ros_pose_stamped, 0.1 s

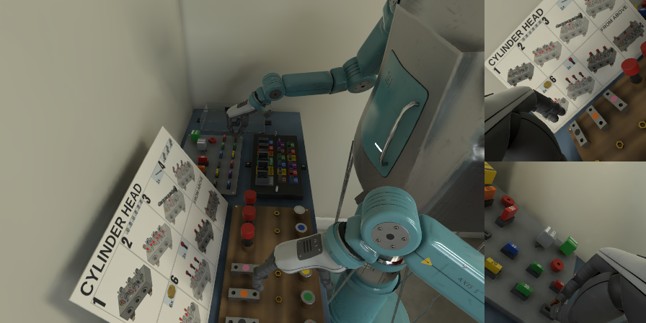R 469 -338 33, 9 -1 -100, 99 -10 9, 0, tips 15 39 124, 17 55 125, 7 44 65. L 306 274 147, -3 0 -100, -100 0 3, 96, tips 15 12 123, 21 -106 124, 4 -106 125. Base. Camera 374 547 647, 6 -76 -64, -100 -8 0
right_pose: {position: {x: 0.4690, y: -0.3379, z: 0.0334}, orientation: {x: 0.741, y: 0.670, z: 0.030, w: 0.033}}
right_gripper: {position: 0.0000}
right_thumb: {thumb_x: 0.0153, thumb_y: 0.0391, thumb_z: 0.1238}
right_index: {index_x: 0.0168, index_y: 0.0546, index_z: 0.1253}
right_middle: {middle_x: 0.0067, middle_y: 0.0437, middle_z: 0.0653}
left_pose: {position: {x: 0.3058, y: 0.2742, z: 0.1472}, orientation: {x: 0.707, y: -0.707, z: -0.010, w: 0.010}}
left_gripper: {position: 0.0960}
left_thumb: {thumb_x: 0.0151, thumb_y: 0.0120, thumb_z: 0.1231}
left_index: {index_x: 0.0212, index_y: -0.1057, index_z: 0.1242}
left_middle: {middle_x: 0.0041, middle_y: -0.1062, middle_z: 0.1253}
base: {forward: 0.0000, left: 0.0000, turn_left: 0.000}

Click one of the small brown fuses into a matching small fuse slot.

right_pose: {position: {x: 0.4631, y: -0.3355, z: 0.0565}, orientation: {x: 0.741, y: 0.670, z: 0.031, w: 0.034}}
right_thumb: {thumb_x: 0.0162, thumb_y: 0.0474, thumb_z: 0.1211}
right_index: {index_x: 0.0180, index_y: 0.0464, index_z: 0.1224}
right_middle: {middle_x: 0.0067, middle_y: 0.0447, middle_z: 0.0628}
